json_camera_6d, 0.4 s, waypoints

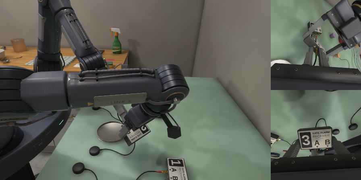R -4 117 560, -36 58 73, -73 31 -61, 84. L -27 91 571, 54 80 -24, -22 -14 -97, 15. Camera 467, 1 -89 -46
{"right": {"position": [-0.004, 0.117, 0.560], "rotation": [0.582, 0.751, -0.312, -0.728, 0.311, -0.610], "gripper": 0.084}, "left": {"position": [-0.027, 0.091, 0.571], "rotation": [0.811, -0.577, -0.095, -0.215, -0.144, -0.966], "gripper": 0.015}}

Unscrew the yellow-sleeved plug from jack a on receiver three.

{"right": {"position": [-0.004, 0.117, 0.560], "rotation": [0.582, 0.751, -0.312, -0.729, 0.311, -0.610], "gripper": 0.072}, "left": {"position": [-0.027, 0.092, 0.571], "rotation": [0.357, -0.487, -0.797, -0.757, 0.350, -0.552], "gripper": 0.015}}
